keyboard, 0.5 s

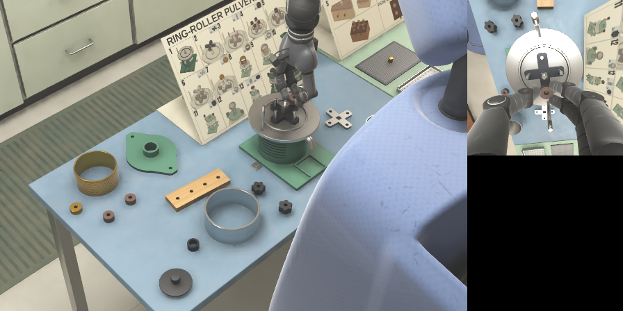R 169 1189 1382, 0 100 0, -54 0 84, 15, tips 0 -20 176, 15 17 178, -15 19 178. Base. Camera 1360, 1 71 70, 100 -1 0

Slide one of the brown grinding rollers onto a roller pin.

> f9 x14
